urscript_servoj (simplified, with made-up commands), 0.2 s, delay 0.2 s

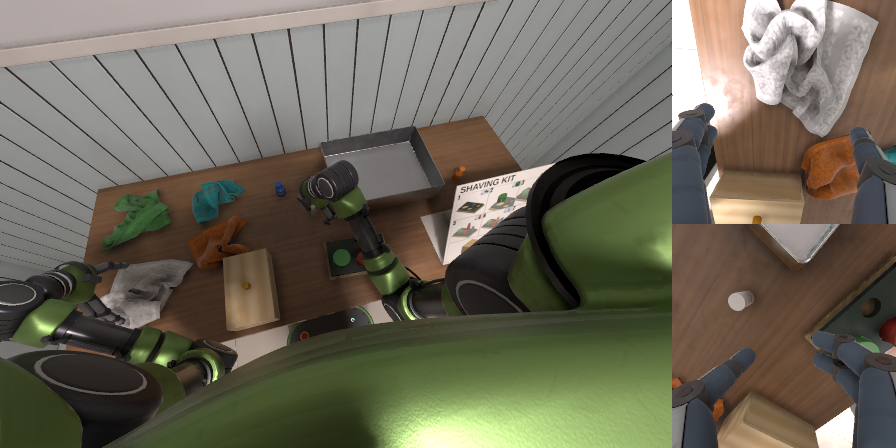R joints -18 -1 126 15 -88 161, 451 -74 134, 0 0 -100, -75 -66 1, 55, tips 0 -37 145, 12 35 146, -12 36 146. L joints 51 4 126 33 -103 139, 369 489 164, 0 0 -100, 100 -8 0, 126, tips 0 75 145, 12 -74 147, -12 -74 147. Torso joints 676. Base. Camera 91 -17 810, 41 -13 -90, -31 -95 0
right: servoj([-0.3080, -0.0203, 2.2031, 0.2579, -1.5317, 2.8062])
right: rq_move(143)
right: set_thumb([0.000, -0.037, 0.145])
right: set_index([0.012, 0.035, 0.146])
right: set_middle([-0.012, 0.036, 0.146])
left: servoj([0.8984, 0.0659, 2.2047, 0.5776, -1.7936, 2.4299])
left: rq_move(0)
left: set_thumb([0.000, 0.075, 0.145])
left: set_index([0.012, -0.074, 0.147])
left: set_middle([-0.012, -0.074, 0.147])
set_torso([0.676])
set_base([0.000, 0.000, 0.0000])

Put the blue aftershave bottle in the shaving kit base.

right: servoj([-0.3395, 0.2137, 1.9028, 0.2900, -1.4657, 2.7482])
right: rq_move(142)
right: set_index([0.012, 0.036, 0.146])
left: servoj([0.8995, 0.0657, 2.2051, 0.5785, -1.7942, 2.4297])
set_base([0.000, 0.000, -0.0001])
